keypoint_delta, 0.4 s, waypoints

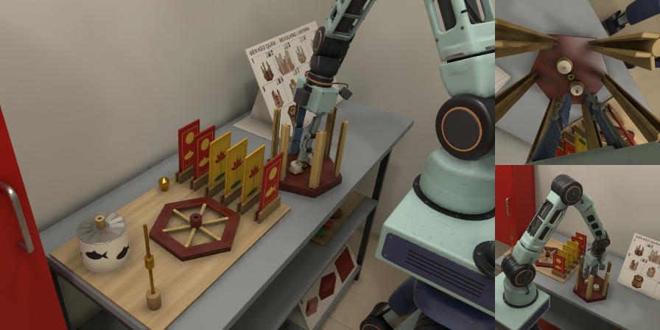R 156 588 975, -18 98 -10, 49 0 -87, 32. Base. Camera 1501, 2 55 84, 100 -4 0

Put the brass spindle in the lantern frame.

R487381482495499502503500496 B500500500
